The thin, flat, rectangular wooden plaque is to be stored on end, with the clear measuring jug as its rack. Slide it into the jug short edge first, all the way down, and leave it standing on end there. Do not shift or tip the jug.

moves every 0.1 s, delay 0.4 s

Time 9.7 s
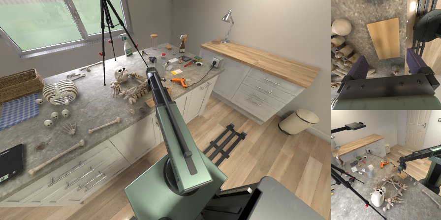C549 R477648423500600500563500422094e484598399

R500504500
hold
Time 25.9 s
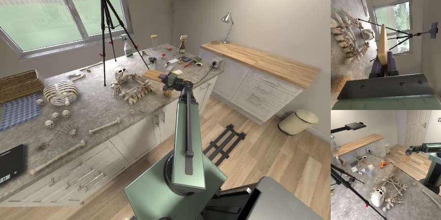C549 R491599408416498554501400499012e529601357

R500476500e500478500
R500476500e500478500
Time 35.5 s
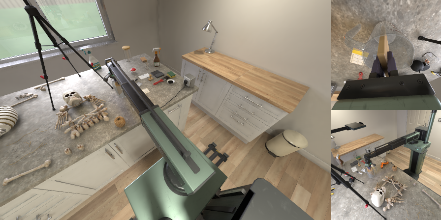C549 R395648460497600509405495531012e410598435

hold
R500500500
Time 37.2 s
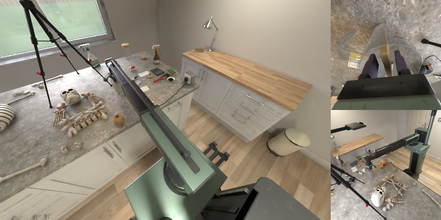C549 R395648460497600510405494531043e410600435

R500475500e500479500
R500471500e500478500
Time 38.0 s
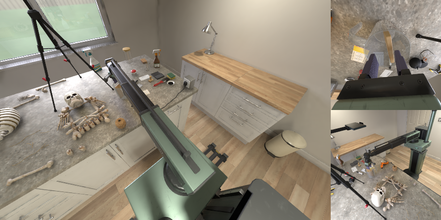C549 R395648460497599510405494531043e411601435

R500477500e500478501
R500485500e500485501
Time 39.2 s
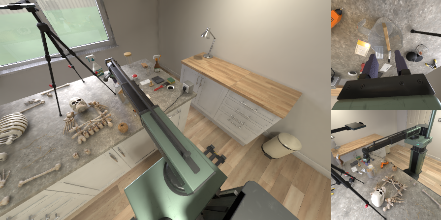C549 R395648460497600510405494531043e410600435

hold
hold
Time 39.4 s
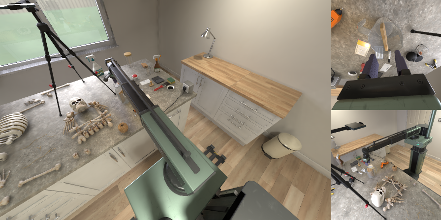C549 R395648460497600510405494531043e410600435

hold
hold
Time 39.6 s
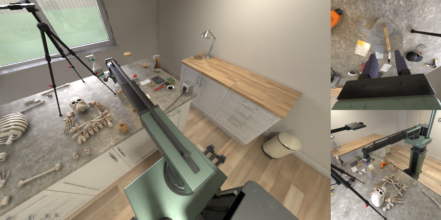C549 R395648460497600510405494531043e410600435

hold
hold
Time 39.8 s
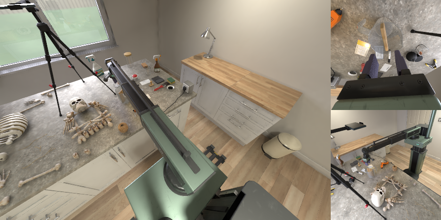C549 R395648460497600510405494531043e410600435

hold
hold
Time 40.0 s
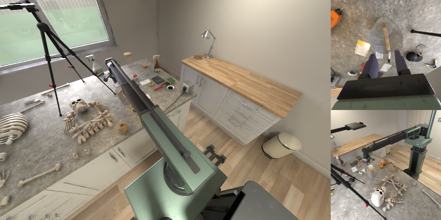C549 R395648460497600510405494531043e410600435

hold
hold
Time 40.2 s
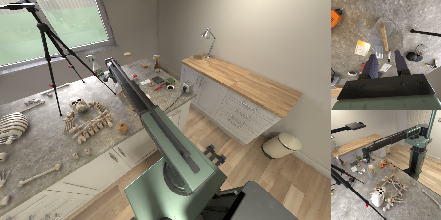C549 R395648460497600510405494531043e410600435

hold
hold
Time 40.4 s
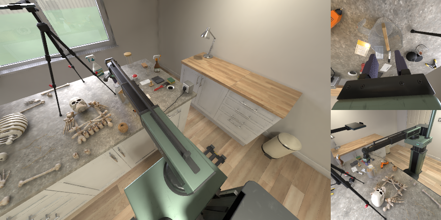C549 R395648460497600510405494531043e410600435

hold
hold
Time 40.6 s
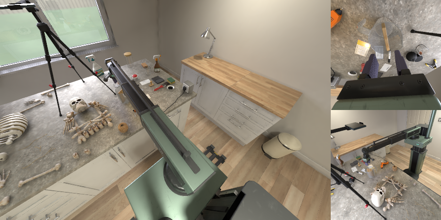C549 R395648460497600510405494531043e410600435

hold
hold
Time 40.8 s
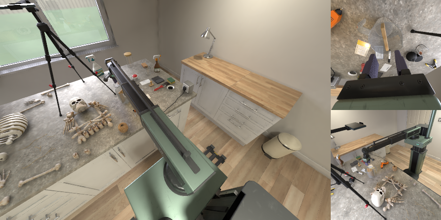C549 R395648460497600510405494531043e410600435

done
